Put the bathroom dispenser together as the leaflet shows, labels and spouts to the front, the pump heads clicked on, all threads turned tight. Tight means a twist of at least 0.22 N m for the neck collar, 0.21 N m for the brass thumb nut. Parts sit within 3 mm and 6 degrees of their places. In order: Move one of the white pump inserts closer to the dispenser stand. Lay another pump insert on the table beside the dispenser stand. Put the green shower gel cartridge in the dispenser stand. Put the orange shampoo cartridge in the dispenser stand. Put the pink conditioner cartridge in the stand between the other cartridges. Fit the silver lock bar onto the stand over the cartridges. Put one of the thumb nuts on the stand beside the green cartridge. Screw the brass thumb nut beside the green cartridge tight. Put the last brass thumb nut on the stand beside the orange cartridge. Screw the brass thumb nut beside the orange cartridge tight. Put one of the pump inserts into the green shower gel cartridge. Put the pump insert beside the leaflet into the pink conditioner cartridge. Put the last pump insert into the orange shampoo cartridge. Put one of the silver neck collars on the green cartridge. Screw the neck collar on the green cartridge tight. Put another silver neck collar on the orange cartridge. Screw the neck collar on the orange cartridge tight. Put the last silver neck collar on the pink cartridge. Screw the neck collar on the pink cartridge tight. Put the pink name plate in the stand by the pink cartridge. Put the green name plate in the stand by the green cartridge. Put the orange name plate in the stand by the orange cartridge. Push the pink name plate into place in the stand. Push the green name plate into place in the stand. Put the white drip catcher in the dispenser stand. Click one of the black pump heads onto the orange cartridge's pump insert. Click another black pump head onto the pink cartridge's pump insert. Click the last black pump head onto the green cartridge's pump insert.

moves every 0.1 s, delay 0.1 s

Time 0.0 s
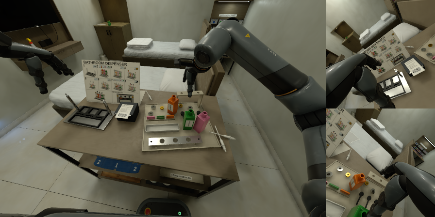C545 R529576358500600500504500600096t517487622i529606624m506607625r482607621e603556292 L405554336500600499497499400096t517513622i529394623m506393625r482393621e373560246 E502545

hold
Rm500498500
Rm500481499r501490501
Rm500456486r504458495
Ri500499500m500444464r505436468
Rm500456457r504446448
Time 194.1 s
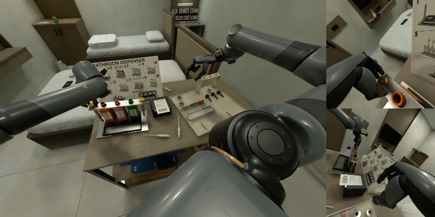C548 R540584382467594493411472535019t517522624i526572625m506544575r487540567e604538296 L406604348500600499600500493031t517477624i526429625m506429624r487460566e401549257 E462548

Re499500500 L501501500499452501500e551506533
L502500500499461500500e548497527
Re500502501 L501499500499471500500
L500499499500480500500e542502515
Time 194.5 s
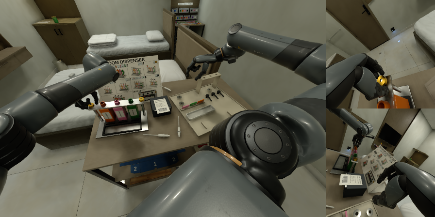C548 R540584382467594493411472536019t517522624i526572625m506544575r487540567e603536295 L406604348500600499584501555031t517477624i526429625m506429624r487460566e421550270 E462548

Re501504499 L500500499500490500500
Le507499501
hold
hold
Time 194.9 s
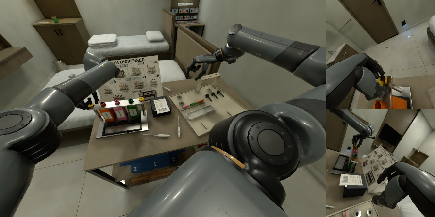C548 R540583382467594493411472535019t517522624i526572625m506544575r487540567e604537296 L406603348500600498575501566031t517477624i526429625m506429624r487460566e432551275 E462548

hold
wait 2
L500502500
hold
hold
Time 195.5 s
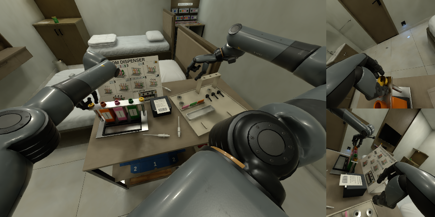C548 R540584382467594493411472535019t517522624i526572625m506544575r487540567e604537296 L406604348500600498575501566031t517477624i526429625m506429624r487460566e433550275 E462548

hold
L500500499t500495500i499506500m500504500
L500500498501501500500m500505500
Lt500495500i499507500m500505500
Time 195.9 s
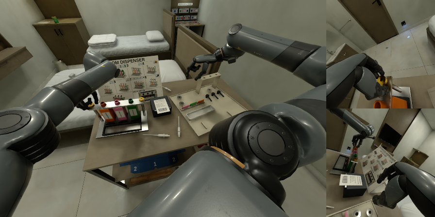C548 R540584382467594493411472535019t517522624i526572625m506544575r487540567e604537296 L406604348500600499576501565027t517475624i525432625m506431625r487460566e432550275 E462548

L500500500500502500500t500496500i500502499m500505500
L501500500500503500500t500501500m500505500
L501500500500504500500m500505500
L500500500500512500500t500494499i500505499m500502499
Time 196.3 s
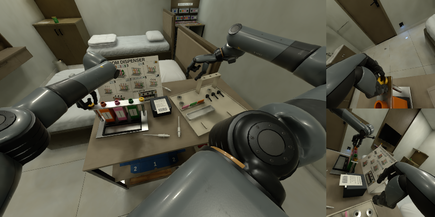C548 R540584382467594493411472535019t517522624i526572625m506544575r487540567e604537296 L406604348500600499578501563022t517473624i525433625m506436625r487460566e428549273 E462548

L500500500500523500500t501481495i499511498m500507497r500500498
L500500500500535499500t503471490i499516495m500512494r500500497
R500500500 L500500500500545499500t504469487i499518494m500514493
L500500499500550500500t504471488r500500497e456484467
